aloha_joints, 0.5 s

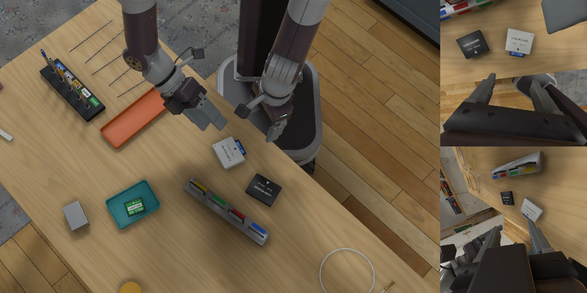R joints 28 33 62 75 85 49 -77, 434 -197 126, 39 65 -66, -34 -56 -75, 60. L joints -35 65 -5 101 13 13 140, 416 -78 99, 5 -10 -99, -88 -47 0, 74. Torso joints 827. Camera 954 -171 1170, -41 -1 -91, -2 100 0
[-0.616, 1.137, -0.092, 1.766, 0.232, 0.231, 2.449, 0.78, 0.487, 0.579, 1.079, 1.312, 1.482, 0.858, -1.353, 0.64, 0.827]

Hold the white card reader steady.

done
